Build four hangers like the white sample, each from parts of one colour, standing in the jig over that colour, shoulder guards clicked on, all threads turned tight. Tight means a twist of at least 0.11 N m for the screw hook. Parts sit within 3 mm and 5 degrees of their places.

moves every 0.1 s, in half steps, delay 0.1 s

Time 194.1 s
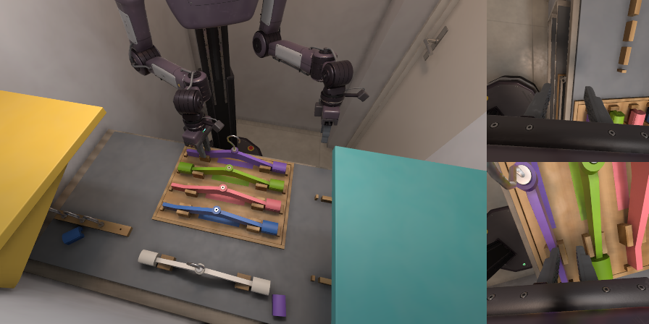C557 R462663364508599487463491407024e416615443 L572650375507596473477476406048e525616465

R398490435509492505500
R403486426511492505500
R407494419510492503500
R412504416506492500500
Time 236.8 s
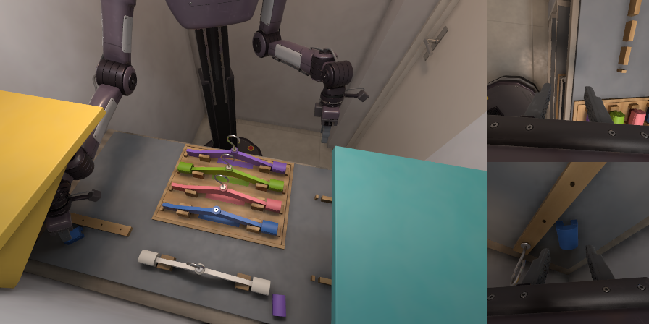C557 R368666298465591480551500414052e406604397 L572650374507596474477476406048e524616465

hold
R501504502
R499514502498500499500
R496526499
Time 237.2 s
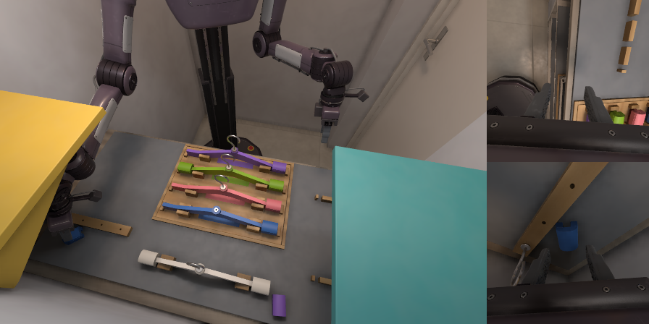C557 R368668298465591479551500414052e407604397 L572650374507596474477476406048e524616465

R492536498
R493536496
R494532498
R496522499
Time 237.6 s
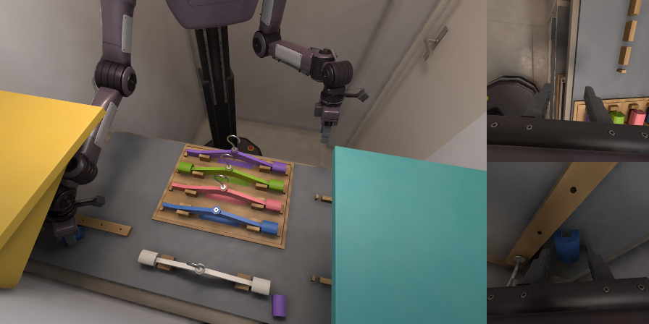C557 R366676297465591479551500414052e408602393 L572650374507596474477476406048e524616465

R498512501500500500460
R499502502500500500460
R501498502499500502460
hold
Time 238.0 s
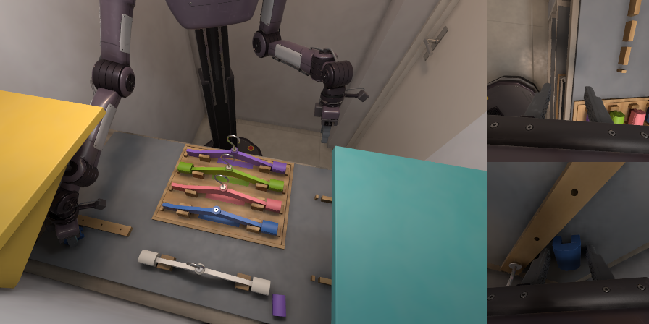C557 R366678297465591479551500414049e408601392 L572650374507596474477476406048e524616465

R501498504500500500460
R501498504500500500490
R501496504500500500490
R503484503500500500490
